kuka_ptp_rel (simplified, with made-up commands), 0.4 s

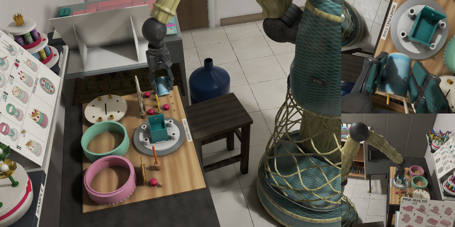R joints 169 18 -21 122 -13 -39 111, 557 -460 174, 8 6 -100, 81 -59 3, 49. Torso joints 519. Camera 1337 366 1104, -50 -52 -69, -64 76 -11

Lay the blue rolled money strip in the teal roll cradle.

PTP_REL {A1 -0.12, A2 13.04, A3 3.15, A4 -2.92, A5 18.15, A6 6.40, A7 -14.65}
GRIP(39.3)
